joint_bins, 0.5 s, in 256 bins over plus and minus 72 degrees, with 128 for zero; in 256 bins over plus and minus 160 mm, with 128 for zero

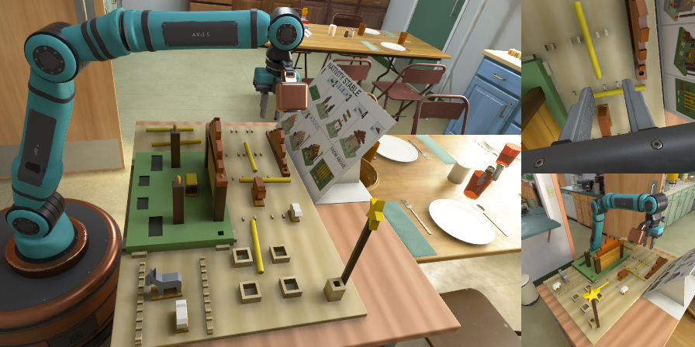R joints -3 14 67 0 99 79, 788 41 1104, 0 0 -100, 97 24 0, 32. Base. Camera 735 -804 1530, 5 80 -60, 99 4 14

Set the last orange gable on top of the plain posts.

123 133 128 128 123 133 74 128 128 128
